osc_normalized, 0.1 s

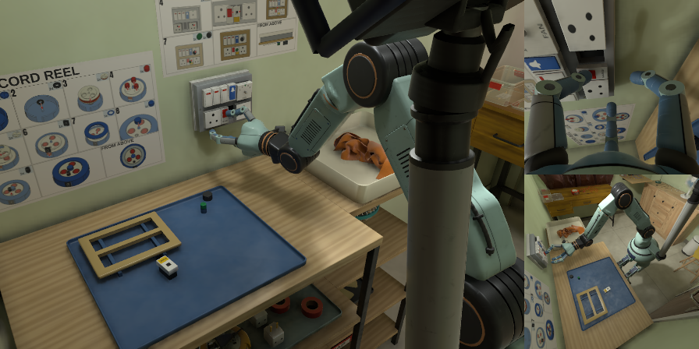R 700 -18 155, 98 17 -10, -18 51 -84, 62, tips 0 -41 148, 33 20 147, -33 19 147. Base. Camera -199 530 663, 68 -51 -53, -59 -81 1

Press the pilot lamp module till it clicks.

[-0.020, -0.001, -0.002, 0.000, 0.000, 0.000, 0.00, 0.000, 0.000, 0.000, 0.000, 0.000, 0.000, 0.000, 0.000, 0.000, 0.000, 0.000, 0.000]
